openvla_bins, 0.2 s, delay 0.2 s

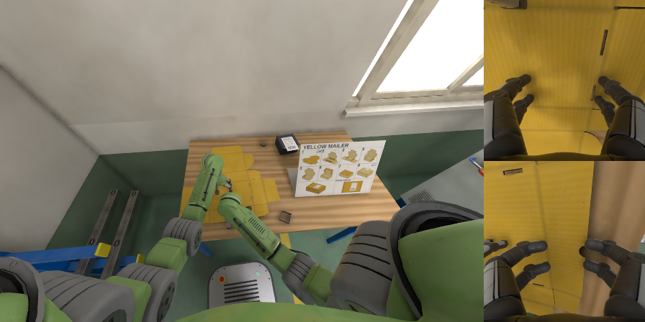R -50 266 815, -3 41 91, 12 90 -41, 51, tips 18 -30 130, 18 37 133, -18 37 133, -18 -30 130. L -126 159 899, 0 59 80, -99 10 -7, 104, tips 18 60 147, 18 -60 146, -18 -60 147, -18 61 147. Base. Head -7 53. Camera 827, 0 -61 -79

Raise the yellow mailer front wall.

127 121 124 128 128 128 70 128 128 128 128 125 127 128 126 127 128 128 128 128 128 128 128 128 128 211 128 128 128 128 128 128 128 128 128 128 128 128 128 128 128 128 128
